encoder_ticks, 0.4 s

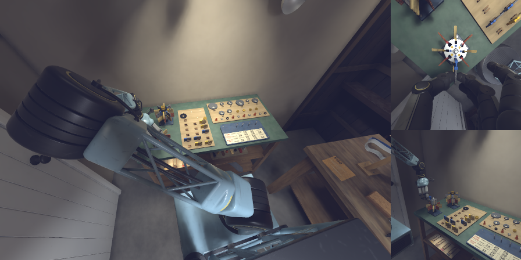R joints -69 44 -47 107 33 47 146, 604 320 180, 4 -13 -99, -77 -64 5, 0, tips 0 -13 176, 30 79 178, 0 10 177, -30 19 178. Torso joints 559. Camera 13 184 904, 60 -16 -79, -26 -96 0
1268,2554,1508,3262,2425,2580,3707,0,0,-13,176,30,79,178,0,10,177,-30,19,178,559

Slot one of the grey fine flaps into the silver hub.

1279,2568,1522,3264,2438,2564,3699,0,0,-6,174,30,78,178,0,-2,172,-30,19,178,559
